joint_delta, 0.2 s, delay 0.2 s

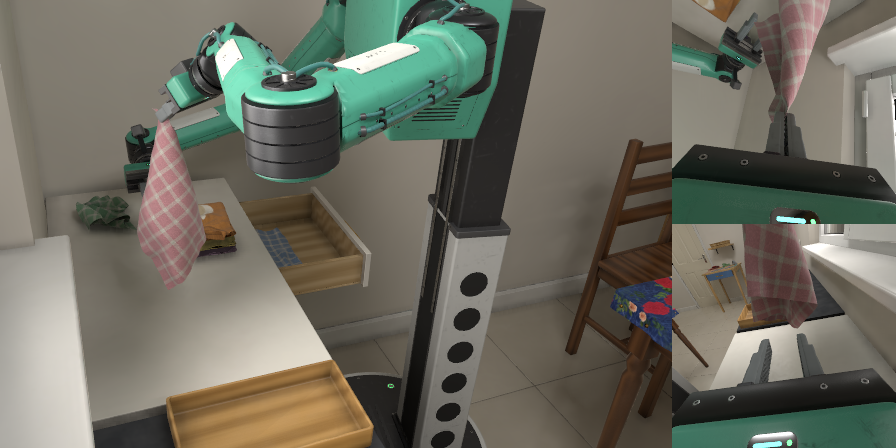R joints 26 31 -41 78 120 -73 -94, 537 -94 986, -18 96 -20, 98 18 -1, 33. L joints 88 44 -93 134 44 -56 -119, 513 38 1229, 55 -52 -65, 68 74 -1, 2. Torso joints 836. Base. Camera 491 1159 1633, -23 -84 -49, -97 22 7

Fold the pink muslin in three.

R548455484412509418459500 L520534479483585606364498 B500500500
